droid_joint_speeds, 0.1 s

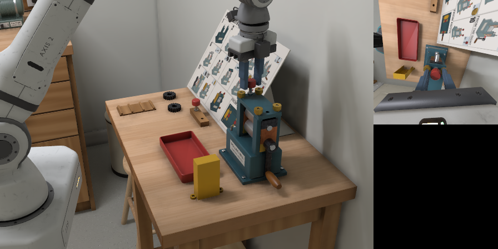R joints -24 31 83 0 65 -96, 602 239 1076, 0 0 -100, 87 49 0, 32. Torso joints 528. Base. Camera 396 -794 1551, 4 87 -49, 100 -6 -3

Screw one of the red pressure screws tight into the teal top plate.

[0.00, 0.00, 0.01, -0.01, 0.00, -2.15, 0.71, 0.000, 0.000, 0.000, 0.00]
